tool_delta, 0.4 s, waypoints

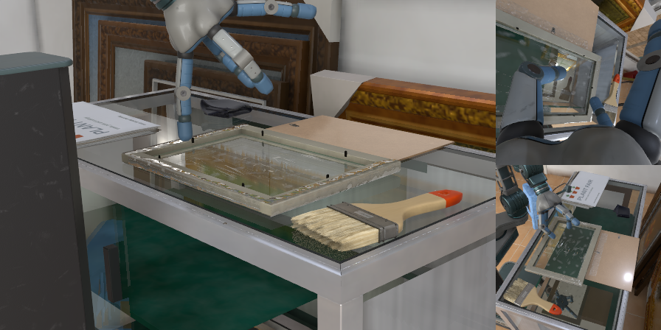R 3 184 1047, 64 76 9, 22 -8 -97, 66, tips 0 -40 157, 124 0 138, 0 45 158, -124 0 138. Camera 323, -1 28 96, 100 3 0

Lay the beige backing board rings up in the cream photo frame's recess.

R514472529520485475464t500519500i500500500m500480500r500500500
